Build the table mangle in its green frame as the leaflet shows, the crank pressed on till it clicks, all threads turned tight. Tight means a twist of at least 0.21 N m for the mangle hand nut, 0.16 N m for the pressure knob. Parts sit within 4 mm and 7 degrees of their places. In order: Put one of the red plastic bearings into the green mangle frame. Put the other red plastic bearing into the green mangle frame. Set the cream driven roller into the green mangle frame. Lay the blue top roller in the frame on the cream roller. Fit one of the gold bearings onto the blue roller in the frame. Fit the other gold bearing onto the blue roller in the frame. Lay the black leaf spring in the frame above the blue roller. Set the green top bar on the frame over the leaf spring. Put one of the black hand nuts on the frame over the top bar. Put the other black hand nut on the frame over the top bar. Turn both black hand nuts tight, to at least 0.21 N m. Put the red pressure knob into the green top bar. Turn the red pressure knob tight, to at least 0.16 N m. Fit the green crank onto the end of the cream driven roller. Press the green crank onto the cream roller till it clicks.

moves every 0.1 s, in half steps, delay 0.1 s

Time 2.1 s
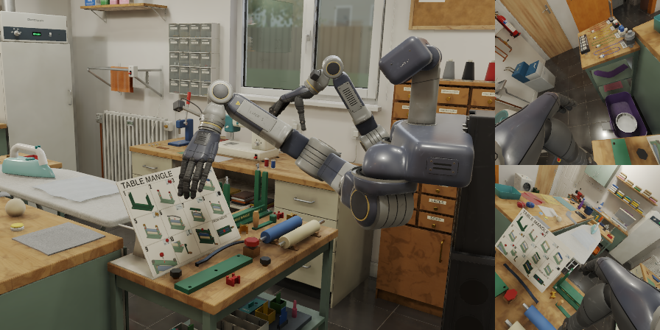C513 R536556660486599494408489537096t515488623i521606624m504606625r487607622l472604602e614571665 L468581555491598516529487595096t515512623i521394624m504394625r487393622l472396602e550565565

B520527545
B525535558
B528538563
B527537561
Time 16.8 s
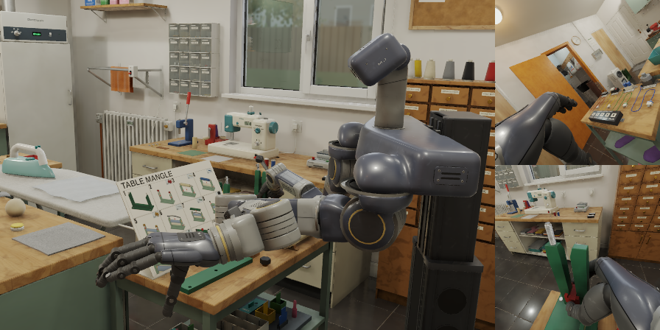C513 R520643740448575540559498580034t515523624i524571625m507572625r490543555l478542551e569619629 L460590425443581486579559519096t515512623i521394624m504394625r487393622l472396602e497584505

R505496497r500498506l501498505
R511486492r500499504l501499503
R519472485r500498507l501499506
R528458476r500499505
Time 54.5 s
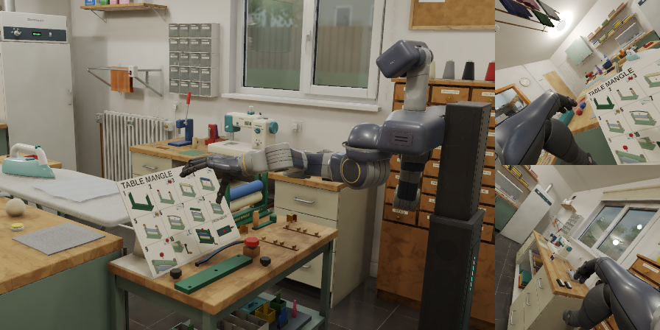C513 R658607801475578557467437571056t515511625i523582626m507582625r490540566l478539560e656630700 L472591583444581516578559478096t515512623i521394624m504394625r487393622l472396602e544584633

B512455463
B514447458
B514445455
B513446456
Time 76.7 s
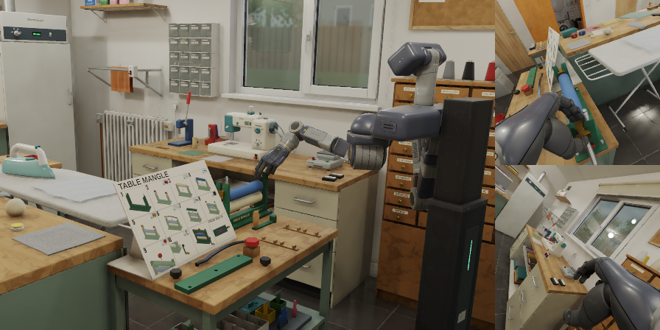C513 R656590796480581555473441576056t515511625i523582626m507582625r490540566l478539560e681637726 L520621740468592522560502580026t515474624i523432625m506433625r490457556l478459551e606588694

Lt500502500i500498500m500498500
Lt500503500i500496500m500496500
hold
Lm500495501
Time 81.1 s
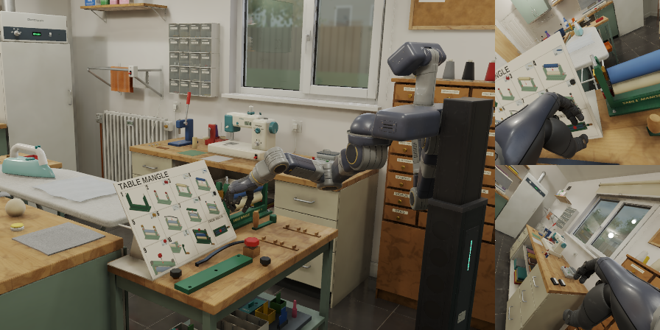C513 R656590796480581555473441576056t515511625i523582626m507582625r490540566l478539560e682637725 L497631657495598517595510469023t515472624i524434625m506434625r490460566l478461560e579607686

L474530419484534498500e409520445
L474530419484534498500e420518443
L475526425484532500500e432514443
L480522434486528500500
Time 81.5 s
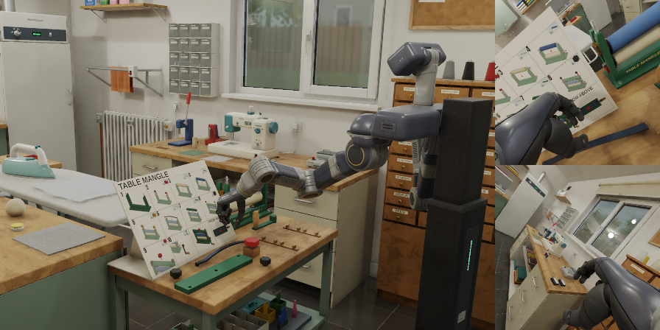C513 R656590795480581555473441576056t515511625i523582626m507582625r490540566l478539560e682637726 L491638639500600505583503445023t515472624i524434625m506434625r490460566l478461560e559612674

L490514460492516499500
L498504486
hold
L502498500500500502500
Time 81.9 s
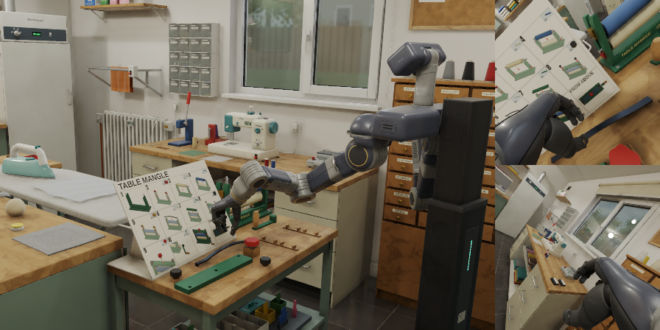C513 R656590795480581555473441576056t515511625i523582626m507582625r490540566l478539560e682637726 L489640632501600500577500437023t515472624i524434625m506434625r490460566l478461560e551613667

hold
hold
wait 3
L500498500
hold
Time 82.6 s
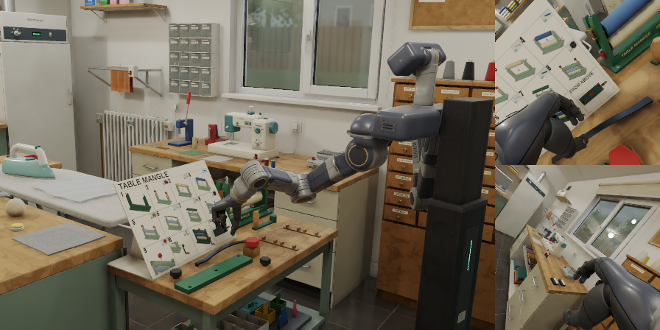C513 R656590795480581555473441576056t515511625i523582626m507582625r490540566l478539560e682637726 L489640632500600500577500436023t515472624i524434625m506434625r490460566l478461560e552614667

L502498500
hold
hold
L502528500
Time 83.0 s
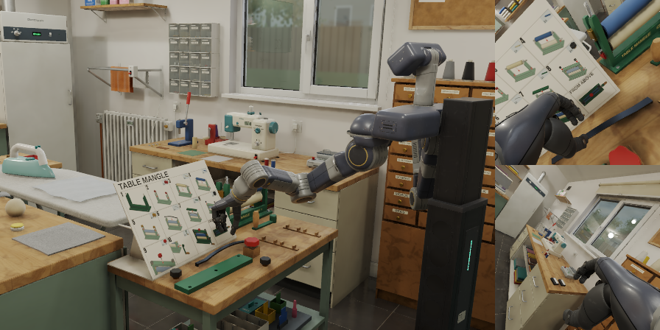C513 R656590795480581555473441576056t515511625i523582626m507582625r490540566l478539560e682637726 L489640632500600500577500436023t515472624i524434625m506434625r490460566l478461560e552614667

L504556503
L504560503
L502548498e518514501
L502528498
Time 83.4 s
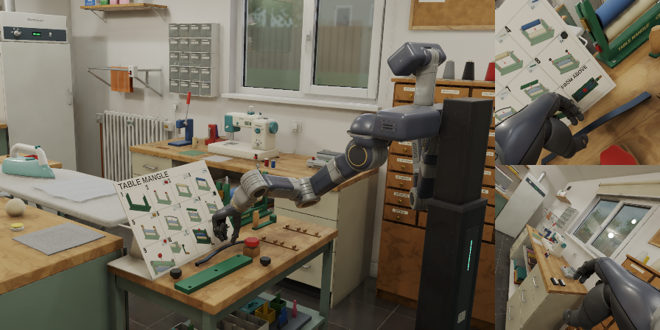C513 R656590795480581555473441576056t515511625i523582626m507582625r490540566l478539560e682637726 L490649633500600500577500436023t515472624i524434625m506434625r490460566l478461560e556618667

hold
hold
hold
Lt500492500i500505500m500505500
Lt500491500
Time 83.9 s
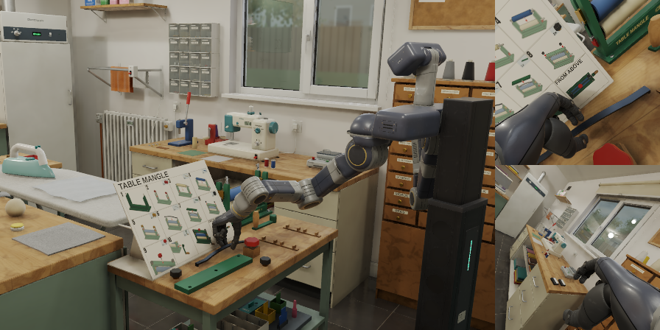C513 R656590795480581555473441576056t515511625i523582626m507582625r490540566l478539560e681637726 L490653633500600500577500436023t515472624i524434625m506434625r490460566l478461560e557619667

Lt500496500i500505500m500505500
Lt500496500i500506500m500505500
Lt500499499i500501499m500501499
Lt500492497i499503498m500503498r500499498l501499498
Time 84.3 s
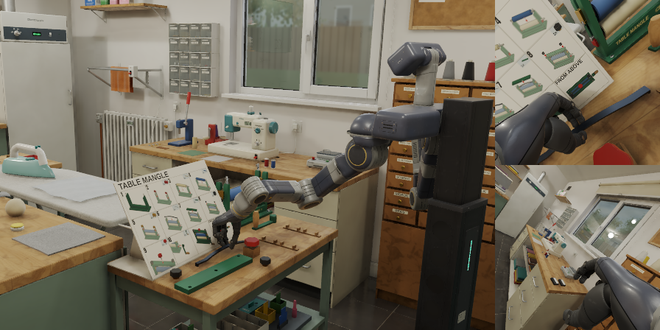C513 R656590795480581555473441576056t515511625i523582626m507582625r490540566l478539560e681637726 L490653633500600500577500437011t515466624i524440626m506440625r490460566l478461560e557619667

Lt501486495i499505497m500505497r500500497
Lt501486495i499506498l501500497
L502482502m499506498r500500497l501500497
L505452509t501488496r500500497
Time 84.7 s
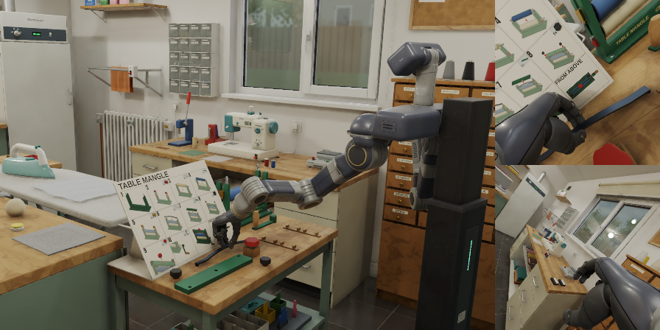C513 R656590795480581555473441576056t515511625i523582626m507582625r490540566l478539560e681637726 L490653633500600500577500437008t515464623i524440625m507440625r490460563l479460558e557619667

L510432524500498500500i499507498r500500497l500500498
L518428543m500507497r500500497l500500498
L525430561e524472540
L528430567r500499497l500499498e532472543
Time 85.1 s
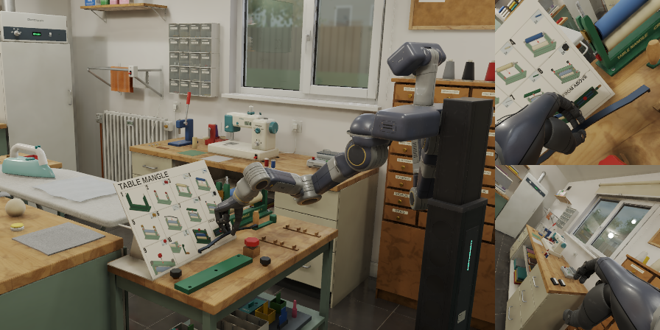C513 R656590795481581555473441576056t515511625i523582626m507582625r490540566l478539560e681637726 L492641638500600500578500437008t515464623i524441625m506440625r490460560l479461555e558615671

L529432571500498500500e536474542
L529432575e540474541
L530432578500498498500r499499499l500499498e541472539
L530432578e539470534
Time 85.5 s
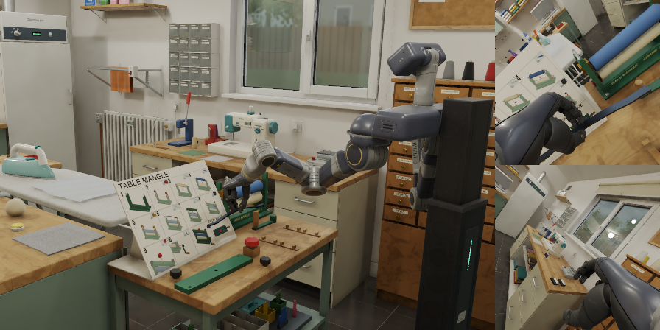C513 R656590795481581555473441576056t515511625i523582626m507582625r490540566l478539560e682637726 L497626654500600500578500438008t515464623i524441625m507441625r490459557l479460553e565609680

L530432580500498500500e541470533
L528432579r500499499e540472529
L526434583502498500500e538470526
L523438587e539468524
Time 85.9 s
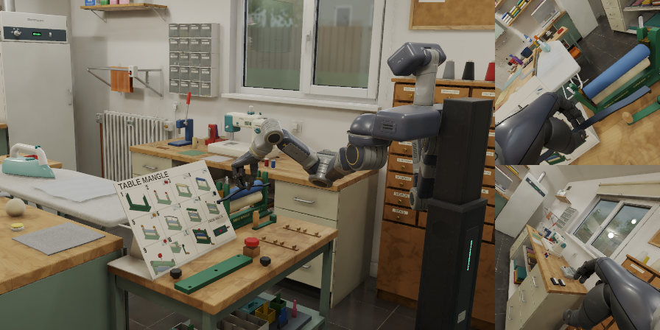C513 R656590796480581555473441576056t515511625i523582626m507582625r490540566l478539560e682637726 L504612672500600499579500439008t515464623i524441625m507441625r490458557l478459551e574603687

L518446590e535470520
L510456595500498500500e530474515
L495474598e522478512
L478494600
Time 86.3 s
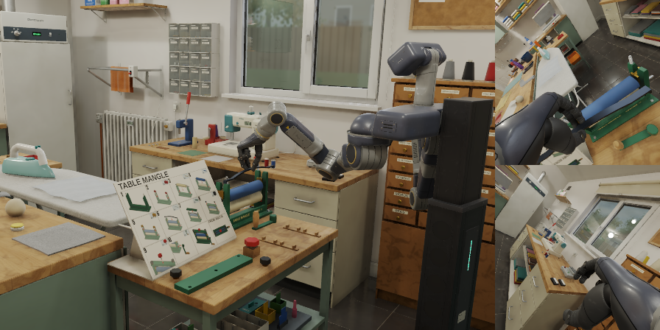C513 R656590796480581555473441576056t515511625i523582626m507582625r490540566l478539560e681637725 L507600692500600500580500440008t515464623i524441625m507441625r490458556l478459551e582597691

L471506593
L470512578502498500500
L478510551
L491504519
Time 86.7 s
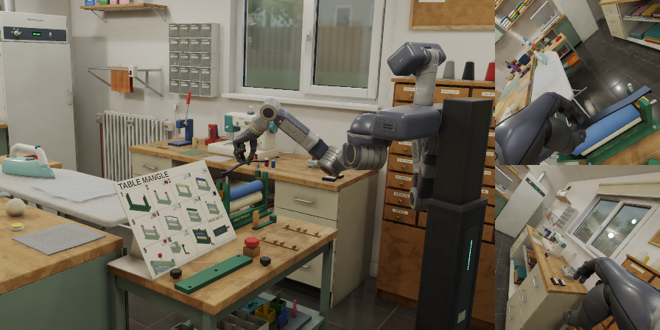C513 R656590796480581555473441576056t515511625i523582626m507582625r490540566l478539560e682637726 L502601713501600499581499441008t515464623i524441625m507441625r490458556l478459551e583594692

hold
hold
hold
hold
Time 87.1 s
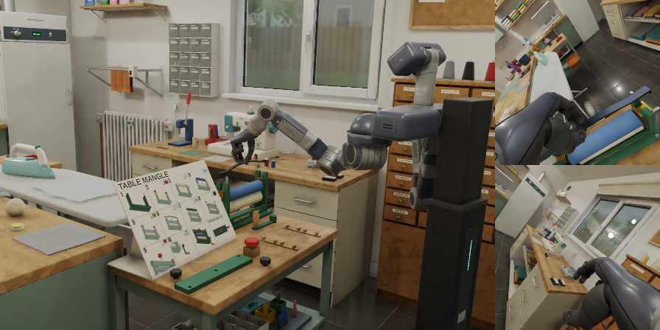C513 R656590795480581555473441576056t515511625i523582626m507582625r490540566l478539560e682637726 L501601716500600500581500441008t515464623i524441625m507441625r490458556l478459551e582594692

L498498498
L499498496
hold
hold
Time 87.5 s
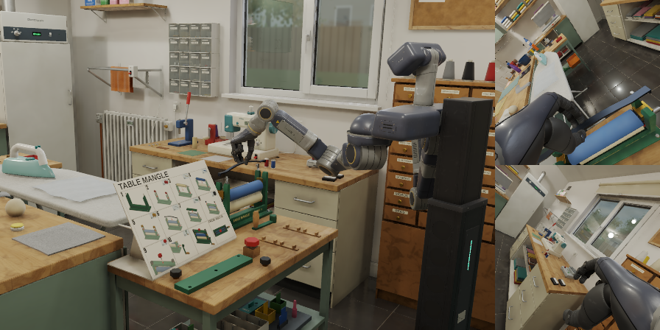C513 R656590796480581555473441576056t515511625i523582626m507582625r490540566l478539560e682637726 L501601716500600500581500441008t515464623i524441625m507441625r490458556l478459551e582594692

hold
L501518496499500504500
L503538494501500506500
L503546496
L501542496
